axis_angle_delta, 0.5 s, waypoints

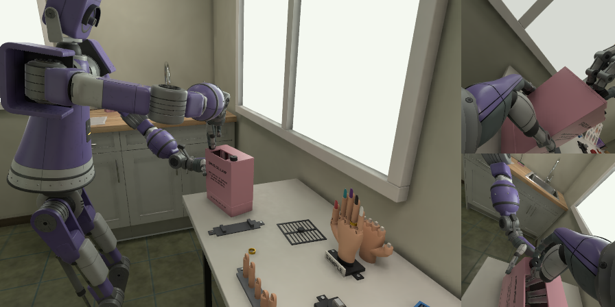R 469 86 236, 0 -1 -100, 5 100 -1, 17, tips 15 31 124, 24 64 125, 6 63 125, -10 40 63. L 493 108 113, 32 -94 -9, -95 -32 0, 96, tips 15 14 122, 21 -103 125, 4 -99 126, -13 -99 123. Base. Camera 348 -1075 607, 16 93 -33, 99 -16 0

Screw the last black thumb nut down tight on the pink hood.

right position: 0.0 0.1 0.0; rotation: 0.00 0.00 -1.00 47.2; gripper: 0.3; thumb: 0.2 1.8 -0.6; index: -0.2 -1.1 -0.3; middle: 0.0 -0.9 -0.4; ring: 0.0 0.1 -0.6
left position: 0.0 0.0 0.0; rotation: -0.62 0.69 0.37 0.1; gripper: 8.5; thumb: 0.0 -2.2 0.4; index: 0.0 1.1 0.3; middle: 0.0 1.1 0.0; ring: 0.0 0.4 0.1
base: 0.0 0.0 0.0
